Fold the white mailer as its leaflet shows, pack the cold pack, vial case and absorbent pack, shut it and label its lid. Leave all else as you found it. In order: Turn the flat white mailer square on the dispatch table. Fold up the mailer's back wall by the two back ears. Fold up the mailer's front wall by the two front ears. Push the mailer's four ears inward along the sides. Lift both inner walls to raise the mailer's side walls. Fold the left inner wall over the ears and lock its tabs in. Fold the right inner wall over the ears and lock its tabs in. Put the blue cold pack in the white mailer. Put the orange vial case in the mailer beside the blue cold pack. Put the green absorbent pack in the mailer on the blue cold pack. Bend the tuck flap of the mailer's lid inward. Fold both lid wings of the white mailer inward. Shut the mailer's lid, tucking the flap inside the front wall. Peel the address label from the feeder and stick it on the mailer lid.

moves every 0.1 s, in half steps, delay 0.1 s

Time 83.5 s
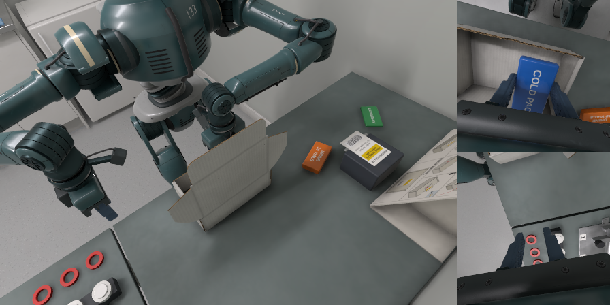C550 R423626320500600500560500420033e352583339 L486653370500600501580499560058e548589412

L506578496
L502570500
L500554500
L500538500
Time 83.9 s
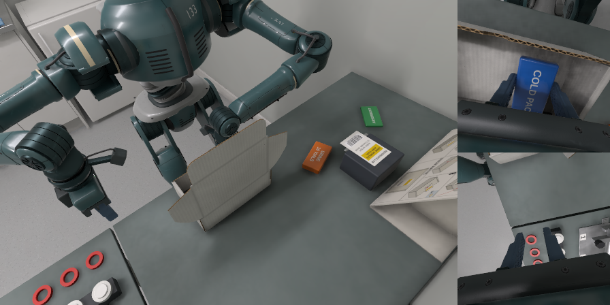C550 R423626320500600500560500420033e352583339 L488669369500600500580499560058e547597413

L500526500
L500512500
L500504500500498500516
hold
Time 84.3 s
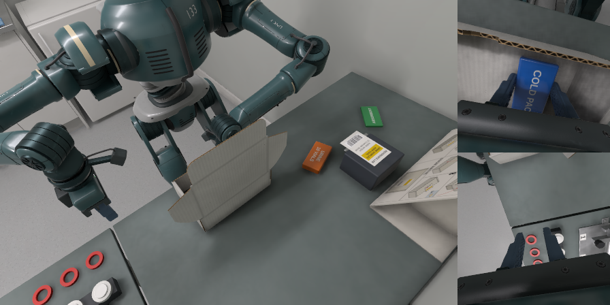C550 R423626320500600500560500420033e352583339 L487673369500600500580500560058e546601413

hold
hold
hold
hold
L500468500
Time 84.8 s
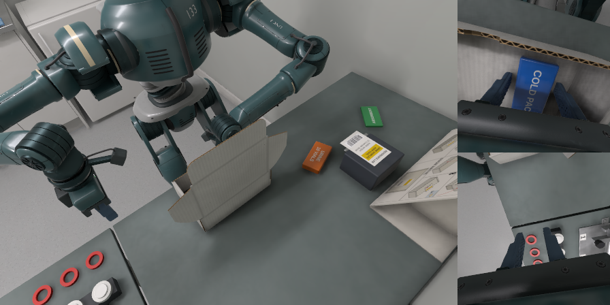C550 R423626320500600500560500420033e352583339 L487674369500600500580500560074e546601413

L500432500500496500500
L502400502498494500500
L509388510500488500509
L536414534500466500500
